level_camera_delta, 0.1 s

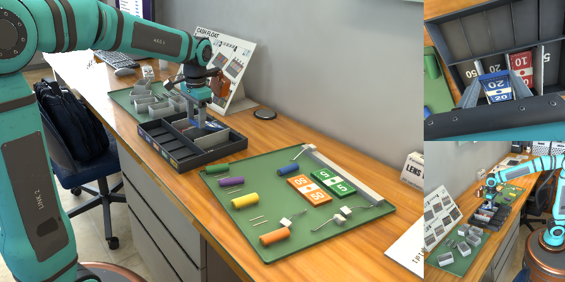R -50 467 939, 0 100 0, -57 0 82, 57. Camera 561, 0 50 87, 100 0 0

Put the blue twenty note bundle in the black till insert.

R500524500500500500490
